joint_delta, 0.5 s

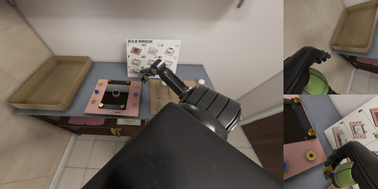R joints -5 40 14 117 33 -79 17, 416 -407 86, 0 0 -100, 98 -18 0, 6, tips 15 37 124, 23 58 125, 6 58 125, -10 43 56, -22 42 51. L joints 114 62 -73 111 86 -97 48, 442 273 450, 0 0 -100, -100 0 0, 96, tips 15 12 123, 21 -106 124, 4 -106 125, -13 -107 122, -28 -104 102. Torso joints 461. Base. Head -44 55. Camera 74 -51 619, 41 -40 -82, -69 -72 0

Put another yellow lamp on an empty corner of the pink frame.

R595470402443444507519494t502515495i498491497m500493497r500500500l500500500 L501501501501501499501500 B500500500 E501500
